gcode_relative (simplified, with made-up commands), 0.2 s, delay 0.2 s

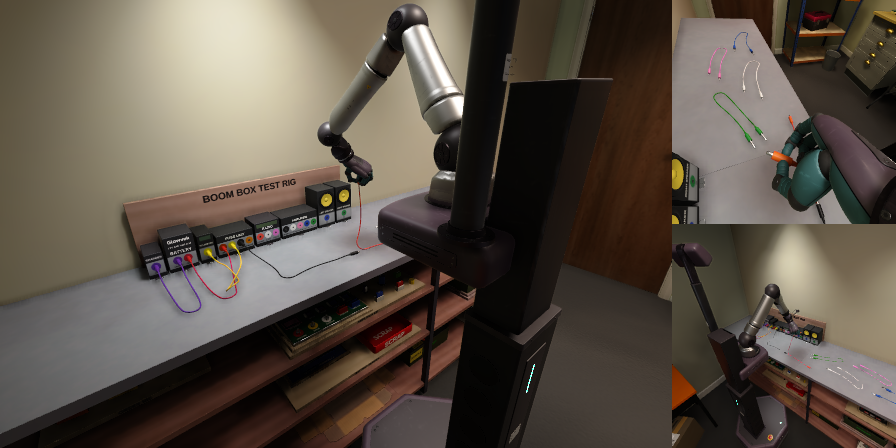R 533 -107 218, 41 -19 -89, -63 -77 -12, 0, tips 18 35 106, 19 56 108, 7 46 62, -10 44 56, -22 42 51. Base. Camera -315 594 515, 76 -53 -38, -58 -81 -3

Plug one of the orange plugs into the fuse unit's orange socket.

G91 G1 X20.8 Y47.8 Z10.0 A0.8 B-1.2 C9.5 S0.0
